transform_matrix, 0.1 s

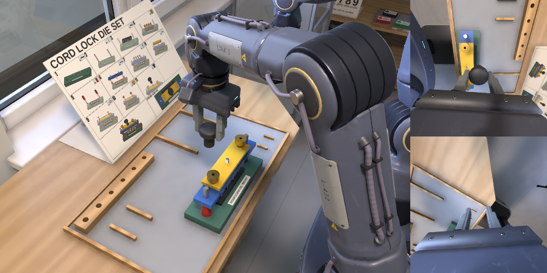R 392 -307 161, 0 0 -100, -81 -59 0, 35. L 434 6 196, 1 0 -100, 100 -9 1, 42. Base. Camera 147 561 740, 35 -65 -67, -88 -47 0
right matrix: 0.589 -0.808 0.000 0.392 -0.808 -0.589 0.001 -0.307 -0.001 0.000 -1.000 0.161; gripper: 0.035
left matrix: 0.094 0.996 0.007 0.434 0.996 -0.094 0.001 0.006 0.001 0.007 -1.000 0.196; gripper: 0.042
base: 0.000 0.000 0.000

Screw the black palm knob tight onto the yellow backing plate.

right matrix: 0.589 -0.808 0.000 0.392 -0.808 -0.589 0.000 -0.307 0.000 0.000 -1.000 0.161
left matrix: -0.352 0.936 0.005 0.412 0.936 0.352 0.004 -0.001 0.002 0.006 -1.000 0.198; gripper: 0.036
base: 0.000 0.000 0.001
